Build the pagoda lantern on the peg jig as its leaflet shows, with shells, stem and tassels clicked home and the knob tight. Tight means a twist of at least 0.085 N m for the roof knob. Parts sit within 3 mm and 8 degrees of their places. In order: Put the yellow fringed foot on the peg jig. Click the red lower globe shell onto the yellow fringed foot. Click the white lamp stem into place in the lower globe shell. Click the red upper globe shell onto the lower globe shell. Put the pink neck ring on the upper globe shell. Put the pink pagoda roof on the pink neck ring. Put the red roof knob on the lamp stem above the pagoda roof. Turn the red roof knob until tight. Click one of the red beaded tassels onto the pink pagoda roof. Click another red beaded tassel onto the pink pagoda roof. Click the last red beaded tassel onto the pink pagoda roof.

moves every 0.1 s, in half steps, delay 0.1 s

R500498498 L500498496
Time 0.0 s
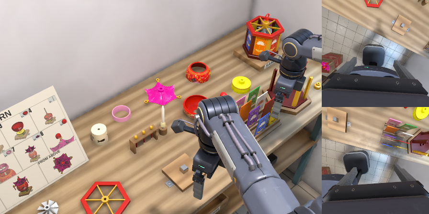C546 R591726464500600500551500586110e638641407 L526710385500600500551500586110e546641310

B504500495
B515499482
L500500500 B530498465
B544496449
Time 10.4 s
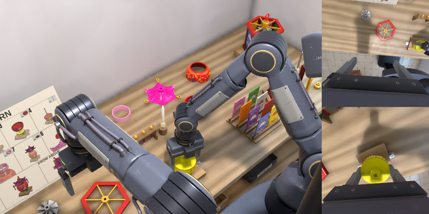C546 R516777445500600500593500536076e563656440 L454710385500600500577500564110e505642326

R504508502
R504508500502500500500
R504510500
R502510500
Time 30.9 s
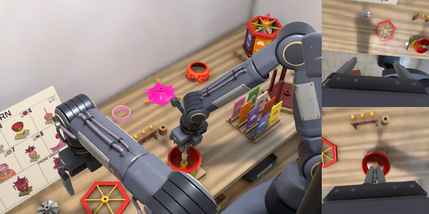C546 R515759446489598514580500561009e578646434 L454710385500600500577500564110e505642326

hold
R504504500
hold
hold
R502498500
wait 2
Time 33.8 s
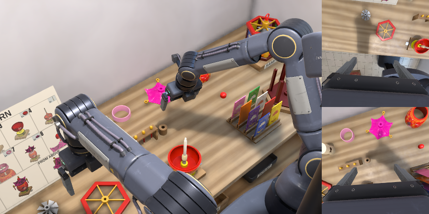C546 R512752495485595528589500546109e578651446 L454710385500600500577500564110e505642326

R515524606510512505500
R519526607510510505500
R523526603510510505500
R529524604510512503500
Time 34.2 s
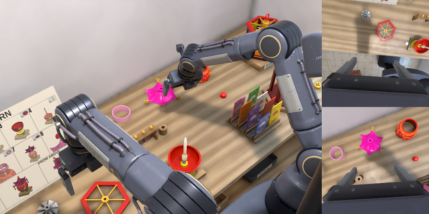C546 R515758517485592535592500538109e574658455 L454710385500600500577500564110e505642326

R534524600510512503500
R540526603510512503500
R544524599510510503500
R548524600510510503500
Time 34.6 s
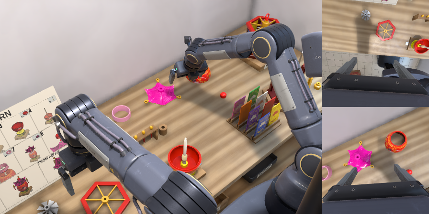C546 R522763539487590542595500530109e573666464 L454710385500600500577500564110e505642326

R548526596510510503500
R549528594510512503500
R547532593510512503500
R543534587510510503500
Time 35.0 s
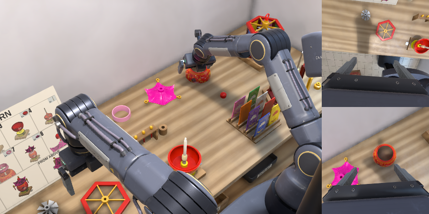C546 R532769559489587549597500522109e575677473 L454710385500600500577500564110e505642326

R535534568508508503500
R523532545506506501500
R510520519504504500500
R505508507
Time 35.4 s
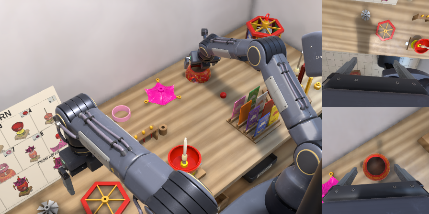C546 R538777572491584553598500517109e576688480 L455709386500600500577500564110e505642326

hold
hold
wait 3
R500496496
R498496496
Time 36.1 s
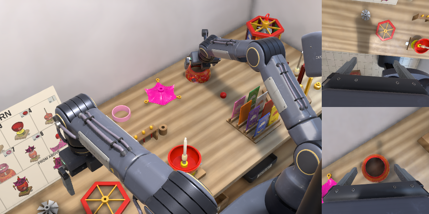C546 R538777572491584554599500517109e576689480 L455710385500600500577500564110e505642326

hold
hold
hold
R500518498
R500538500
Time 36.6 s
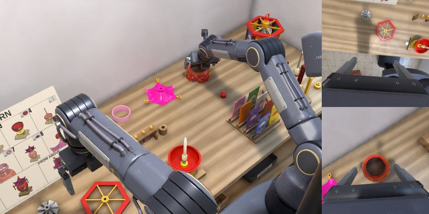C546 R538777572491584554599500517109e576689480 L455710386500600500577500564110e505642326

R500548500
R500542500
R500532498
R500522498
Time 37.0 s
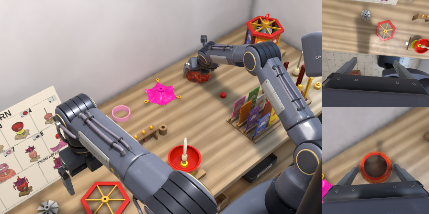C546 R537786572491584553599500517109e574695482 L454710386500600500577500564110e505642326

R500512498
hold
hold
R502498498500500500485
hold
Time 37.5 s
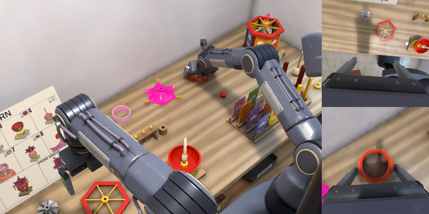C546 R537789572491584554599500517109e573697482 L455710385500600500577500564110e505642326

hold
hold
hold
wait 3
R500470498
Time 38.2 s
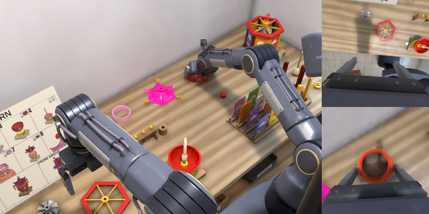C546 R538789572491584553599500517105e573697482 L455710385500600500577500564110e505642326

R500440496502502500500
R497408488
R499398476500504500500e513430473
R496394461498506500500
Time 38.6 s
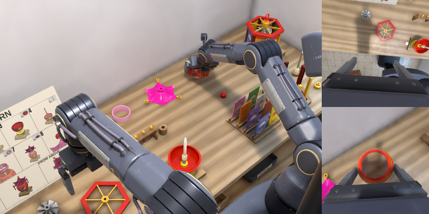C546 R537779571491583554599500516105e574689480 L455710386500600500577500564110e505642326

R494400445498506500500
R489412430500506500500
R486420418500506500500
R485434408500506500500
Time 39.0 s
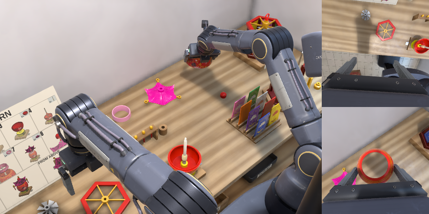C546 R536758561493584554599500512105e576672470 L455710385500600500577500564110e505642326

R486444402500506498500
R485454396500506498500
R483460392498506500500
R483470390498506500500
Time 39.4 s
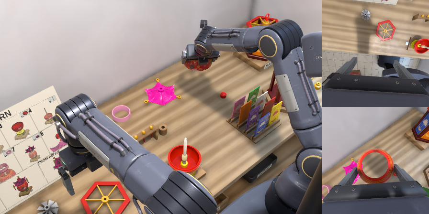C546 R532746541495583555600500508105e576657454 L454710385500600500577500564110e505642326

R482476387500506500500
R482480387500506500500
R482480385500506500500
R483480390498506498500e510474443
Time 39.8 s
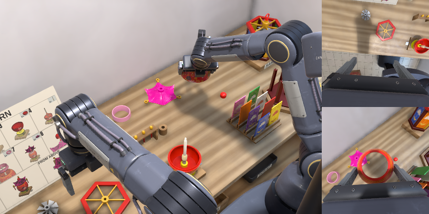C546 R528741518497583555600501504105e576649439 L454710385500600500577500564110e505642326

R484480388498506498500
R484482388500506500500
R482482387500504500500
R482482385500506500500
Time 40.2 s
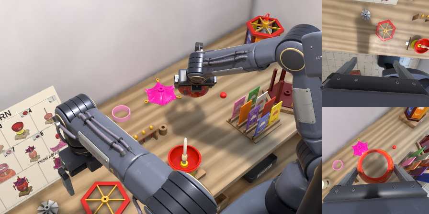C546 R525737495500584555600500500105e578643427 L454710385500600500577500564110e505642326

R484484388498506500500
R483488390498506500500
R483490390500504500500
R482496385500506500500
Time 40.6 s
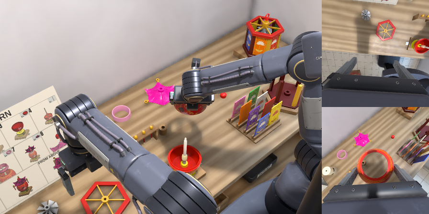C546 R521733472502584555600500496105e581641416 L454710385500600500577500564110e505642327

R484502388
R486520400498506500500
R489540416
R493562451500502500500
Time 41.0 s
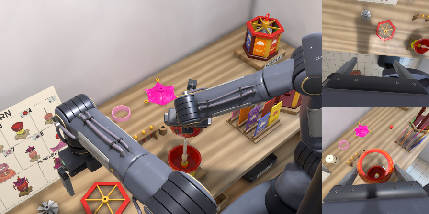C546 R517734449504584555600500492105e578641406 L454710385500600500577500564110e505642327

R500578482500502500500
R502584498
R502582500
R504570498
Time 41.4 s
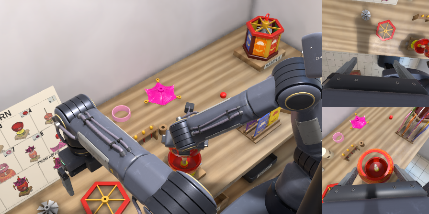C546 R515749443505584555600500490105e568646400 L454710385500600500577500564110e505642327

R504550498
R502526500
R502508500
R502500500
